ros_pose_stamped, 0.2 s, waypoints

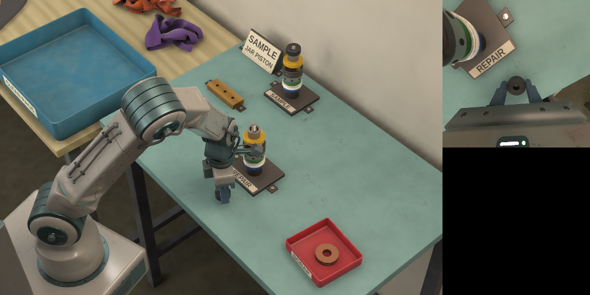R 423 -174 28, 1 -1 -100, -74 -68 0, 39. Camera -535 -871 1455, 55 40 -73, 55 -83 -4
pose: {position: {x: 0.4233, y: -0.1737, z: 0.0284}, orientation: {x: 0.915, y: -0.402, z: 0.006, w: 0.001}}
gripper: {position: 0.0390}

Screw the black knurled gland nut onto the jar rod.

pose: {position: {x: 0.4252, y: -0.1750, z: 0.0783}, orientation: {x: 0.938, y: -0.346, z: 0.006, w: 0.000}}
gripper: {position: 0.0289}
